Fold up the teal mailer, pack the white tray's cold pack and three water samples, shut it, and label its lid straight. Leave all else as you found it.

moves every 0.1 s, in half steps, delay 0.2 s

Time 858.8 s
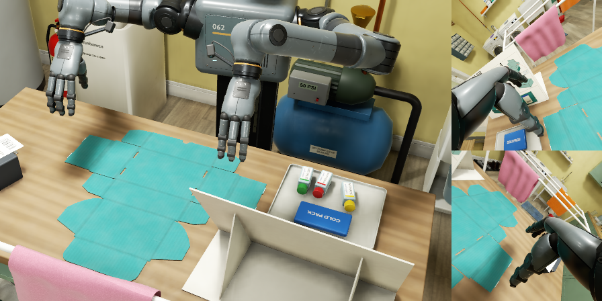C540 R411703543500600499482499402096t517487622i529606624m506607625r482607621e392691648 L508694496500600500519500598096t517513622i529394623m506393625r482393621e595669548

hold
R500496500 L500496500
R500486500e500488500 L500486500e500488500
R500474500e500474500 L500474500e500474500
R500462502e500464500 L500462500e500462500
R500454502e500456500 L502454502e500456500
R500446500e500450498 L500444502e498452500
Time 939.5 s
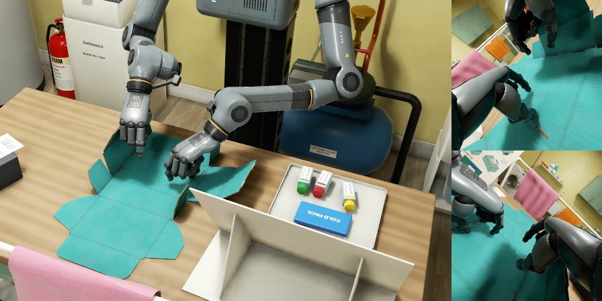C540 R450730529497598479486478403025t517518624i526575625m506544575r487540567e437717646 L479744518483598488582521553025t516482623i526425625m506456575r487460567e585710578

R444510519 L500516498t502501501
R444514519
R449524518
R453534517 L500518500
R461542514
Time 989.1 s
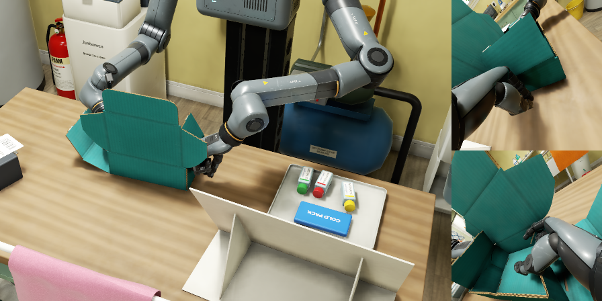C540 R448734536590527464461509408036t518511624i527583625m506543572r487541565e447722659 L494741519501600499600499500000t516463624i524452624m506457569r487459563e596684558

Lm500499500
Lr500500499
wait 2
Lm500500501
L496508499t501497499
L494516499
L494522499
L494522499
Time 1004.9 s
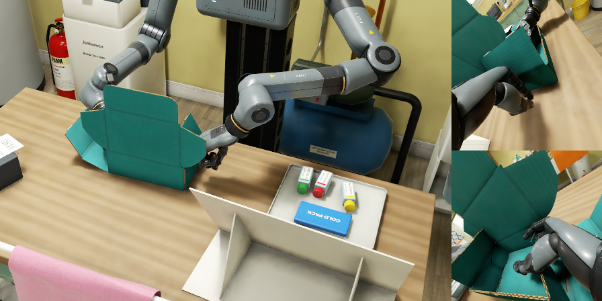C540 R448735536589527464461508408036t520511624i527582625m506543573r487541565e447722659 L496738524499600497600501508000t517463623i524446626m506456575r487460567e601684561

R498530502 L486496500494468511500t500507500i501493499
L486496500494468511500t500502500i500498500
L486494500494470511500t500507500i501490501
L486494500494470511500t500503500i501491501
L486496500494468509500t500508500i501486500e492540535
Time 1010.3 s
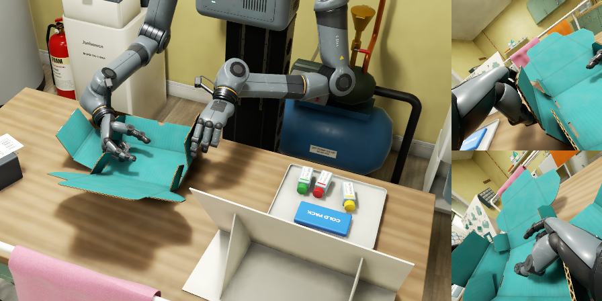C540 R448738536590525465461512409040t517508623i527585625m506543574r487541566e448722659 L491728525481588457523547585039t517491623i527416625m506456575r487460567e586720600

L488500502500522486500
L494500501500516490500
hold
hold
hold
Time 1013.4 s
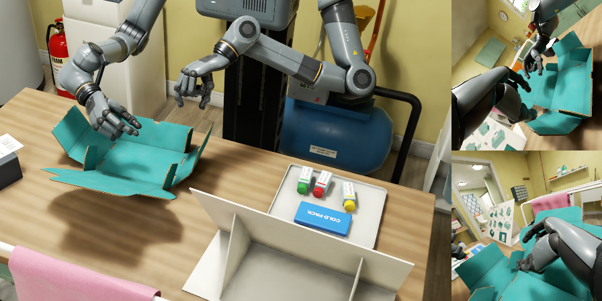C540 R449713525582554482495476403021t517519623i526570624m506544574r487540566e432714642 L484704543485589458586533539025t516483623i526428625m506456575r487460567e593707577

R523498485484482524500t500504500i500496500 L497530516494530485500t500496500i499505500
R523500483484480524500t500504500i500496500 L497532516494532485500t500496500
R525500484484480524500t500504500 L497534516495532483500t500496500
R525500486484482524500t500504500 L498532514495530483500t500496500
R525502486482482525500i500497499r500500499 L500522510498520489500t500499500i500502500
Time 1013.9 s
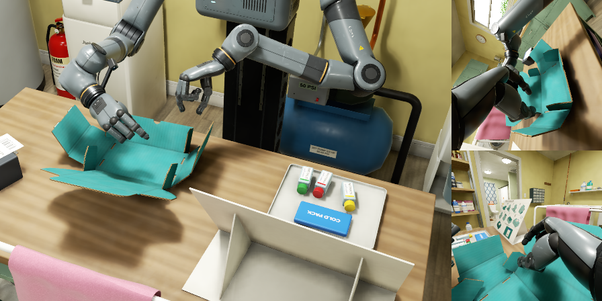C540 R454714520570570486520462409015t517523623i525566625m506544575r487540567e430711635 L483712547486589457597520510015t517477624i525435625m506456575r487460567e598701573

R525502486482482525500t500509498i499490497m500500497r500500497 L499508504499508496500t501495499i500506498m500500498r500500498
R527500486484482524500t500501500i500501500m500500499r500500499 Lt500498500i500499500m500500499r500501500
R527500486484480524500t501505499i500497499m500500499 Lr500500501
R524502488484480524500t500497501i501506502m500500501r500500502 Lm500500501r500500501
R524502488484482524500m500500501r500500501 Li500499500
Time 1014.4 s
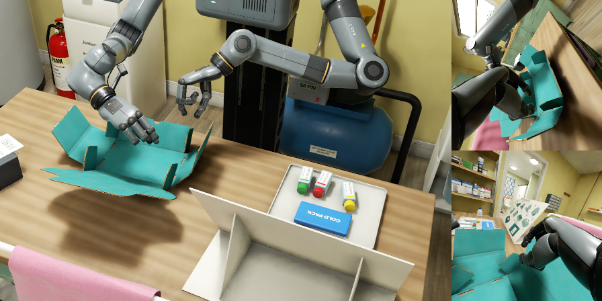C540 R460714516555582485544456422006t517530623i525561624m506544574r487540565e429707628 L482715549487589456599513497009t517472623i525437624m506456574r487460566e599697569

R525502486482482523500
R527502486482480525500
R526502488484480526500
R526504488484482524500
R526504488482482523500
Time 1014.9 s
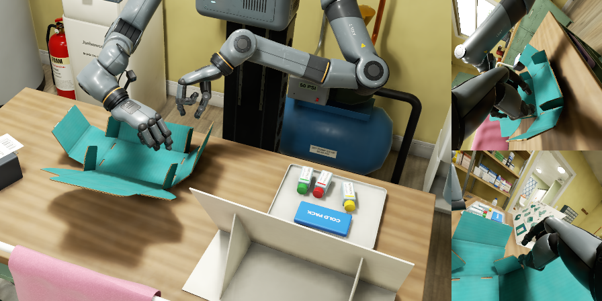C540 R467715513538590480568458439010t517528623i525565625m506544575r487540567e429704621 L482715549487589456599514497011t517473624i525435625m506456575r487460567e599697570

R526502488484482524500
R517502493489488517500
R507500497495494507500
hold
L500500500
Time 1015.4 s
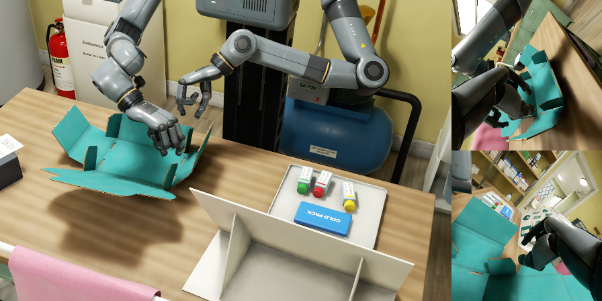C540 R472717510524593473582466455010t517528623i525565625m506544575r487540567e430701617 L482715549487589456599514497011t517473624i525435625m506456575r487460567e599697570

hold
R500518500500502500500 L502518500500502500500
R502544498500504500500 L504544499
R502552498 L504552499500502500500
R502544498 L502544498
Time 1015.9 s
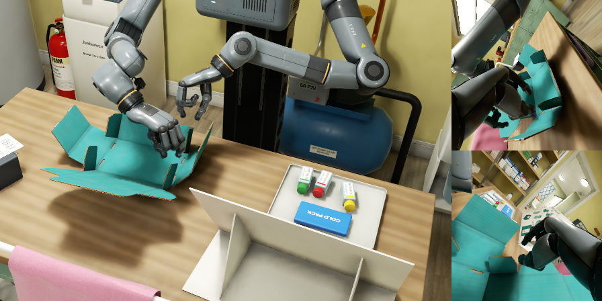C540 R472719509523593473582466454010t517528623i525565625m506544575r487540567e430701617 L483718549486589456599513497011t517473624i525435625m506456575r487460567e599698570

R502540500 L500538500
R500538502 L500538502
R500526500 L500526502
R500510500
L500502500
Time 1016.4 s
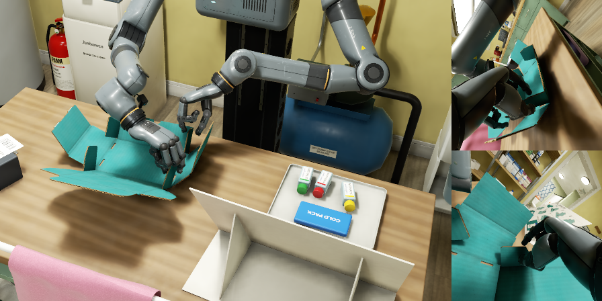C540 R472731509523593472582466454010t517528623i525565625m506544575r487540567e433704619 L483730549486589456599513496011t517473624i525435625m506456575r487460567e601701575

hold
Rt500501500i500499500 Lt500499500
Rt500505500i500495500 Lt500495500i500504500
hold
Rt500505500i500495500 Lt500495500i500504500
Rt500504500i500495500 Lt500496500i500504500
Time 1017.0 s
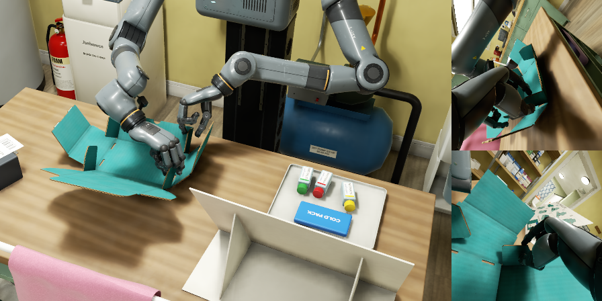C540 R472732509523593472582466454007t517530623i525563625m506544575r487540567e433704619 L483731548486589456599513496008t517470624i525437625m506456575r487460567e601701575

Rt500504500i500495500 Lt500496500i500504500
Rt500504500i500494500 Lt500496500i500504500
Rt500504500i500494500 Lt500496500i500505500
Rt500502500i500494500 Lt500496500i500505500
Rt501508497i500492496m500500499r500500499 Lt500495500i500505500
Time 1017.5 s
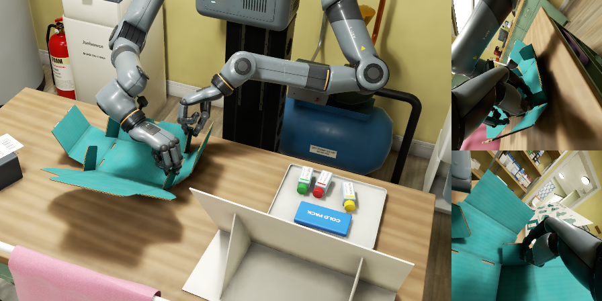C540 R472731509523593472582466454000t517536624i524556625m506544575r487540567e433704619 L483731548486589456599513496000t517464624i524443625m506456575r487460567e601701575

Rt502519492i498482490m500500497r500500497 Lt500495500i500503500
Rt504529487i498475485 L500500500t501492497i500508496m500500499r500500499
Ri498478487m500500497r500500497 Lt502483493i498518491m500500497r500500497
Rm500500497r500500497 Lt504474487i498527484
Rm500500497r500500497 Lm500500497r500500497
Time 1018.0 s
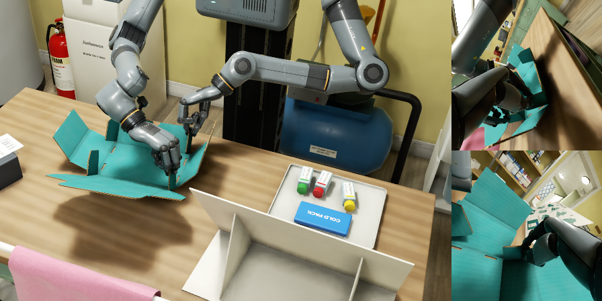C540 R472732509523593472582466454000t515539622i524550623m506544572r487540564e433704619 L483731548486589456599513496000t517460624i524446625m506456574r487460566e601701575

Rm500500497r500500497 Lm500500497r500500497
Lt507477489i498525486m500500497r500500497
Rt506524489m500500497r500501497 Lm500500497r500500497
hold
Lt508477489m500500497r500500497
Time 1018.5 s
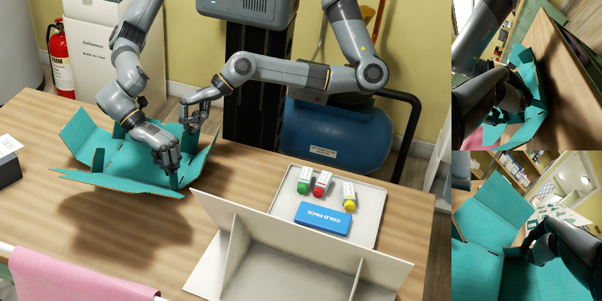C540 R472732509523593472582466454000t515540622i524550623m506544568r487540560e433704619 L483731548486589456599514496000t514457622i524449624m506456569r487460561e601701575

R507500491500502500500m500500497r500501498 L510500489500502500500
R518500477500504500500 L522500473500504500500
R525498468500504500500 L530498464502506500500t509477489m500500497r500499499
R526498466500504502500 L532498463502506500500
R523500467500504502500 L532500463500506500500
R523500467500506500500 L532500463i498525486m500499499r500499499
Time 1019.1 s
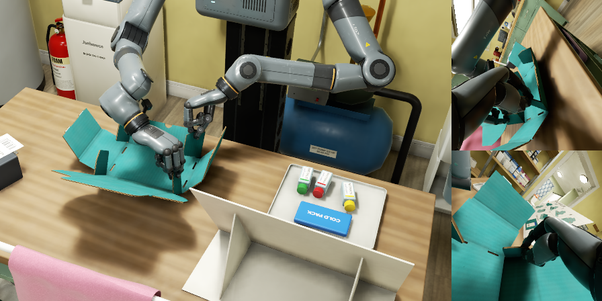C540 R475731505523593472581466452000t515540622i524550623m506544564r487542556e436703615 L487731544485589457599514494000t514457622i524449624m506456566r487460558e605697574

R523498467500506500500 L532500465500504500500
R523498467500506500500 L532500465500506500500
R518498478 L522500473
R507500491 L510500487
R500500500
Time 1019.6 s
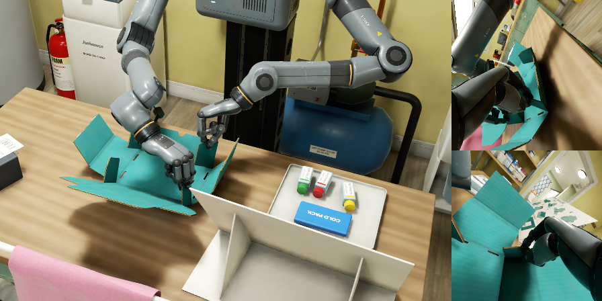C540 R482732495521593471578466447000t515540622i524550623m506544563r487542556e441699608 L495730534483589458598514489000t514457622i524449624m506455563r487458557e613687572

hold
Lt510476488r500499500
hold
R502500502t507525489m500501500r500501500
R507498509500498500500 L501500496496502501500
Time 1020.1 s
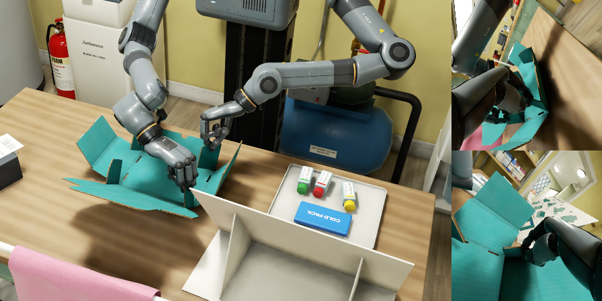C540 R483732494521593471578466447000t515540622i524550623m506544563r487542556e442699607 L496730533483589458598514488000t514457622i524449624m506455563r487458557e614686571

R510498516500494500500 L501500492494504501500
R512500516500494500500 L504500488494504501500
R514500516500494500500 L502500488494504501500
R514500516500494500500 L502502486492504501500
R514502516500494500500 L503502484492504501500
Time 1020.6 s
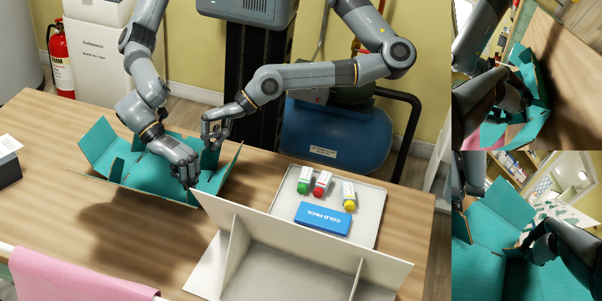C540 R484732497522593471579466449000t516540622i524551623m506545563r486543556e442700608 L497730531481588456598514486000t514458622i524449624m506455563r486457557e615685571

R514504516 L503502484494504501500t510475488
R512506516502496500500 L503502482494504501500
R512508516 L503504482
R512510516500498500500 L503506482
R512512514 L503508482
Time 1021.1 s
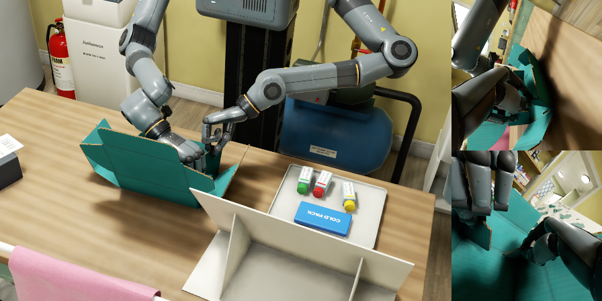C540 R488732501523593472581466453000t514543622i524551623m506545563r486543556e442702610 L497731527479585451597514482000t515458622i524449624m506455563r486457557e615684571

R510514512t509520490i498477487 L504514485498500500500
R510516512 L504518485t511475488
R509516509 L506522487
hold
Rt510519491i498475486
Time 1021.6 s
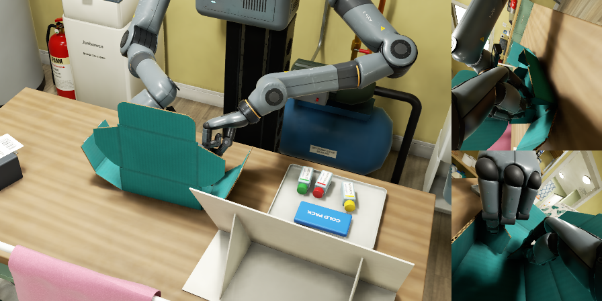C540 R490736504523593471581466453000t514544621i524551624m506545563r486543556e442705613 L497732523478584450597514481000t515458622i524449624m506455563r486457557e614683570

hold
R502502500
R502504500
R502508500t511520490i498475485 Lt512474487
R502512500
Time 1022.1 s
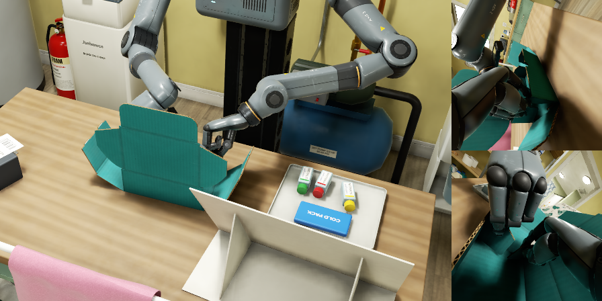C540 R491736505523593471581466453000t513544621i524552624m506545563r486543556e442705614 L498733522478584450597514481000t515459623i524449624m506455563r486457557e614683570

hold
hold
hold
Rt512520491i498476486
R498510502 L502514498
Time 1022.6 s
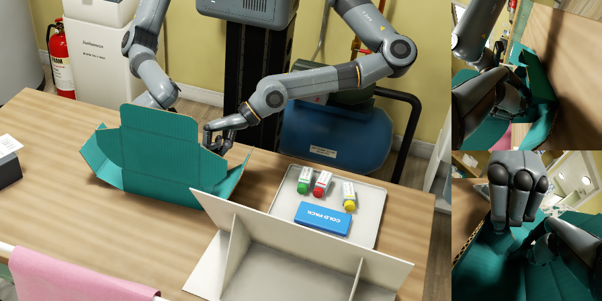C540 R491737505523593471581465453000t513544621i524551624m506545563r486543556e443705614 L498733522478584450597514481000t515459623i524449624m506455563r486457557e614683570

R491506503502500500500 L498510500502502498500
R487504504502502500500 L492508501
R481504505 L485508504500504498500
R476502508502504500500 L481506505
R474504508t513520490 L479506505500504500500t513473487
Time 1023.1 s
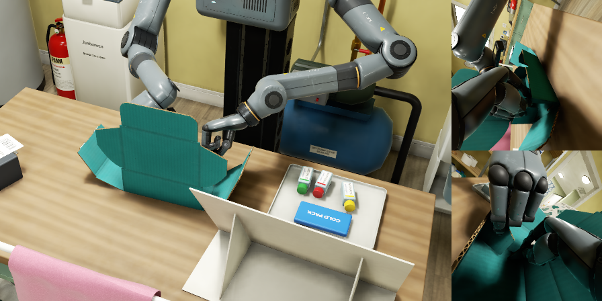C540 R490737505523593471581465453000t514544621i524551624m506545563r486543556e442706615 L497733522477584451597514480000t515459623i524450624m506455563r486457557e613683569

R475504506502504500500 L479508505500504500500
R479508505502504500500 L483512503500504500500
R485510504 L488514502
hold
R496510501
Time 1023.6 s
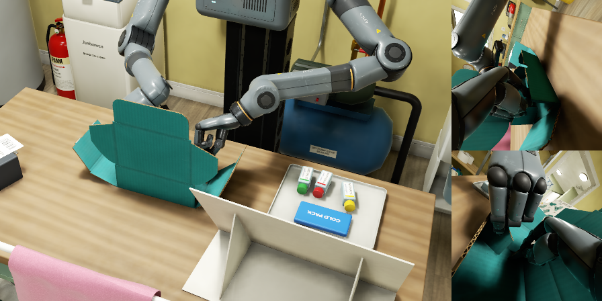C540 R484737507522593471579465450000t514544621i524551624m506545563r486543556e439707618 L492733523476584452596514476000t515460623i524450623m506455563r486457557e610684567

Rt513519491i498475485
hold
R498502498500500500500
Lt514472486i499522487
hold
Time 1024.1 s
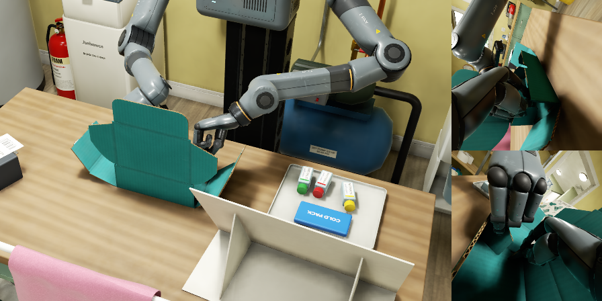C540 R484737507522593471579465450000t514544621i524551624m506545563r486543556e439707618 L491733524475584452596514476000t515460623i524451623m506455563r486457557e609684566

Rt514520491
R498502500500500500500
hold
hold
hold
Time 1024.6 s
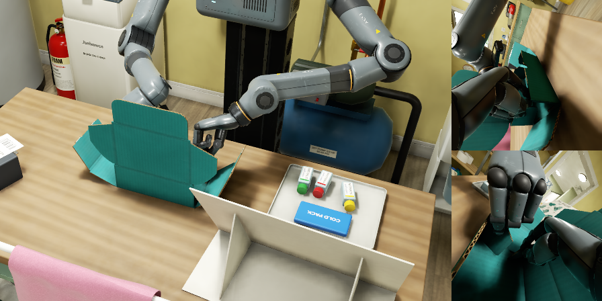C540 R484737507522593470579465450000t514543621i524551624m506545563r486543556e439707618 L491733524475584452596514476000t515461623i524451623m506455563r486457557e609684566

Rt511516493i498479489 L498516498500496500500
Rt505506498i500492497 L498522498500490500500
Rt500499500i500501500 L496526497500488498500
R498502498 L496528497500490498500
Rt500498500i500501500 L497532495t505473488
Rt501500500i500498499 L495534493502496498500
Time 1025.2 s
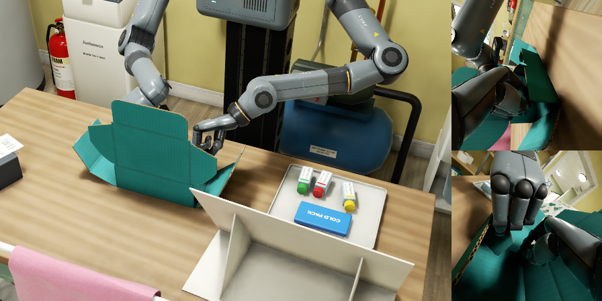C540 R484736507522593470579465450000t513542621i524553625m506545563r486543556e439707618 L491734523478584450597514481000t515461623i524452623m506455563r486457557e608687568

Rt501498500i500501499
Rt502490501i501509499m500499504r500499503
Rt503486502i501511500m500499507r500499505
Rt503489502m500498507r500499505
Rt501495501i500503501m500500506r500499505
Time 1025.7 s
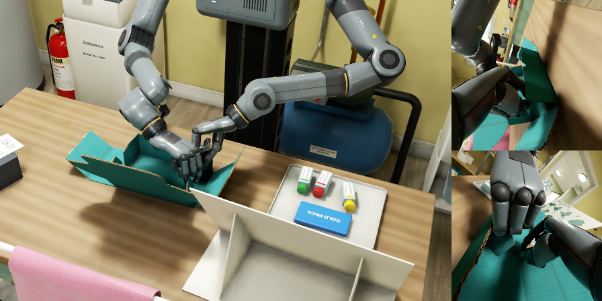C540 R484736507522593470579465450000t514536622i525559624m506544565r487542558e439707618 L491735522479584450597515483000t509459622i524453622m506455563r486457557e607690569

R496500497502502498500t500497501i500503501m500500505r500499505
R489490502509508491500t500498500r500499504
R481480505517516482500t500497500r500499503
R479472507522520479500t500496500i500503500
R481468507522520477500t500498500i500502500
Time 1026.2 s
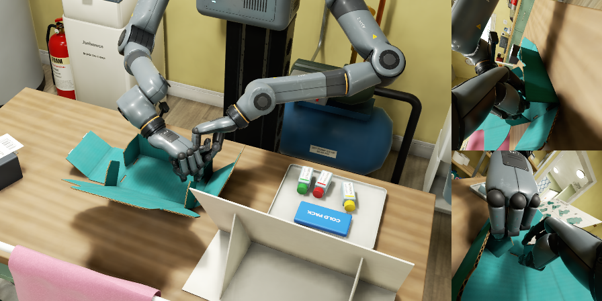C540 R483735508525593473575464445012t516527624i525567625m506543574r487541566e439707618 L491735522478584450597515483000t509459622i524453622m506455563r486457557e607690569

R483464505520518477500t501495500i501505500
R485466506520518477500t501498500i500502500
R483468507520520477500t500494500i500506500
R476474510520520479500t500498500i500501500
R470480511522518479500t500494500i501506500
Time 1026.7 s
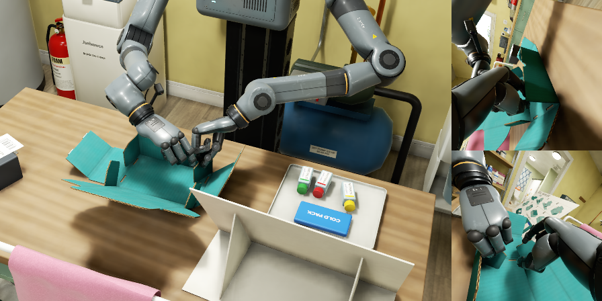C540 R479725511541590485555462426019t517522624i526571625m506543574r487540567e438708621 L491735522478584450597515483000t509459622i524453622m506455563r486457557e607690569

R466484513520518477500t500498500i500501500
R461490514520518477500t500493500i501506500
R459492516520518477500t500498500i500501500
R459490516520520477500t500494500i501506500
R459490516522520477500t500495500i500505500
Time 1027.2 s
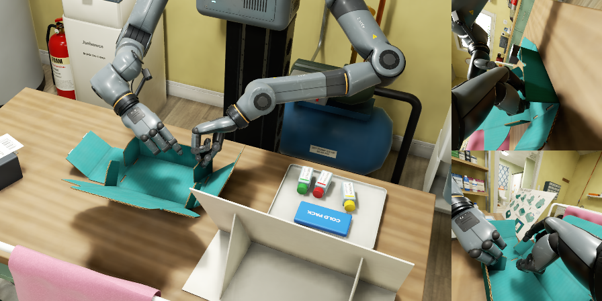C540 R472719516557582492533468411029t517515624i526577625m506543574r487540567e436710626 L491735522478584450597515483000t509459622i524453622m506455563r486457557e607690569

R459490514522518477500
R462490512520518479500
R462490508520518479500
R463492504520518477500
R462494496520520477500
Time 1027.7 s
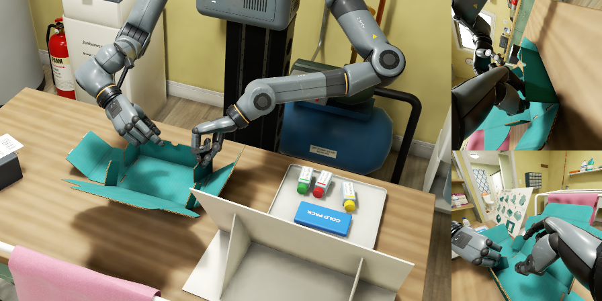C540 R462715521572569494510481402036t517510624i527582625m506543574r487540567e434712632 L491735522478584450597515483000t509459622i524453622m506455563r486457557e607690569

R463500490520520477500
R464504484520518477500
R465506480522518479500
R465506478522520479500
R465506478520520479500
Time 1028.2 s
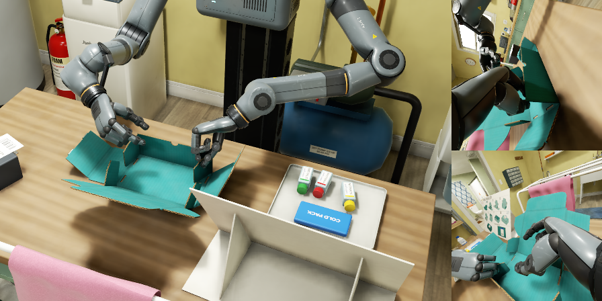C540 R453713520584553492491499400037t517510624i527582625m506543574r487540567e434712633 L491735522478584450597515483000t509459622i524453622m506455563r486457557e607690569

R465506478520520477500
R463506476520520477500
R463506476520518479500
R465504476520518479500
R463504476520520479500
